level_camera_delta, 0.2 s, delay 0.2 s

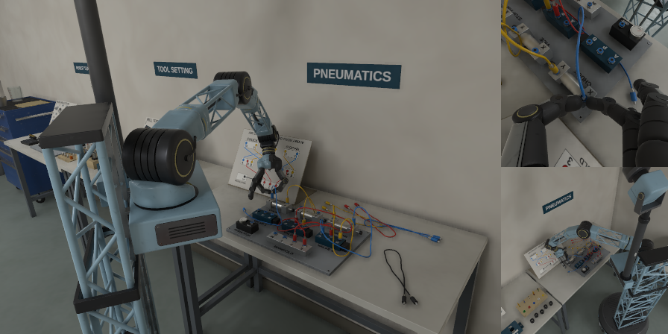R 51 721 1502, 1 81 -59, -100 1 -1, 5, tips 0 -16 158, 30 95 176, 0 12 160, -30 94 176. Camera 795, -2 37 93, 100 6 0

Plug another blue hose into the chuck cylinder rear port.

R500508499500500500496t500516490i500499500m500475483r500499500
